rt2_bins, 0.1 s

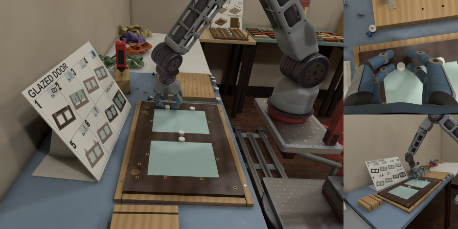R 787 -12 867, -5 -47 -88, -99 11 0, 27, tips 19 -22 147, 18 22 147, -18 22 146, -18 -21 146. Base. Camera 800 875 1356, -3 -85 -53, -100 0 5

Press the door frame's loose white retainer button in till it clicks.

0 129 128 131 128 128 128 200 128 128 128 128 128 128 128 128 128 128 128 128 128 128 128
